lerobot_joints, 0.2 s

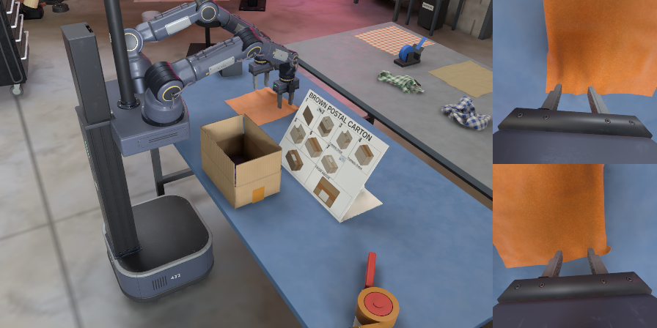R joints -5 78 6 47 -30 61 -70, 646 -96 42, 0 0 -100, 100 5 0, 48. L joints -16 77 -25 52 6 55 -81, 637 110 43, 1 0 -100, -100 -4 -1, 50. Torso joints 590. Base. Camera -367 -1591 1083, 38 69 -61, 88 -47 1
{"right_j1.pos": -4.9, "right_j2.pos": 77.7, "right_j3.pos": 6.1, "right_j4.pos": 47.1, "right_j5.pos": -30.0, "right_j6.pos": 60.7, "right_j7.pos": -70.5, "right_grip.pos": 44, "left_j1.pos": -16.5, "left_j2.pos": 77.1, "left_j3.pos": -25.1, "left_j4.pos": 52.1, "left_j5.pos": 5.8, "left_j6.pos": 55.3, "left_j7.pos": -81.4, "left_grip.pos": 46, "t1.pos": 589.7, "forward.pos": 0.0, "left.pos": 0.0, "turn_left.pos": 0.0}

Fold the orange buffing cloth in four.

{"right_j1.pos": -4.8, "right_j2.pos": 73.9, "right_j3.pos": 5.5, "right_j4.pos": 55.9, "right_j5.pos": -30.7, "right_j6.pos": 56.4, "right_j7.pos": -68.8, "right_grip.pos": 44, "left_j1.pos": -20.3, "left_j2.pos": 74.3, "left_j3.pos": -27.4, "left_j4.pos": 61.3, "left_j5.pos": 8.8, "left_j6.pos": 50.4, "left_j7.pos": -81.0, "left_grip.pos": 46, "t1.pos": 590.2, "forward.pos": 0.0, "left.pos": 0.0, "turn_left.pos": 0.0}
